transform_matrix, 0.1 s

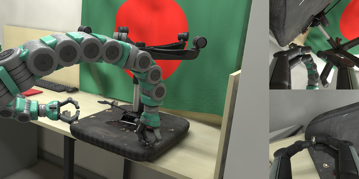R 657 -587 75, 0 0 -100, 40 92 0, 5, tips 0 -14 129, 12 11 130, -12 5 130. L 681 -235 152, 58 -82 1, 58 42 70, 11, tips 0 15 130, 12 -13 131, -12 -14 131. Camera -406 -931 591, 90 36 -25, 39 -92 7
right matrix: -0.915 0.403 0.003 0.657 0.403 0.915 -0.003 -0.587 -0.004 -0.002 -1.000 0.075; gripper: 0.005; thumb: 0.000 -0.014 0.129; index: 0.012 0.011 0.130; middle: -0.012 0.005 0.130
left matrix: 0.573 0.582 0.577 0.681 0.400 0.417 -0.816 -0.235 -0.716 0.698 0.006 0.152; gripper: 0.011; thumb: 0.000 0.015 0.130; index: 0.012 -0.013 0.131; middle: -0.012 -0.014 0.131

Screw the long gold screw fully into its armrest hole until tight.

right matrix: -0.564 0.826 0.000 0.655 0.826 0.564 -0.003 -0.591 -0.002 -0.002 -1.000 0.075; gripper: 0.000; thumb: 0.000 -0.004 0.123; index: 0.012 0.000 0.125; middle: -0.012 -0.001 0.125
left index: 0.012 -0.014 0.131
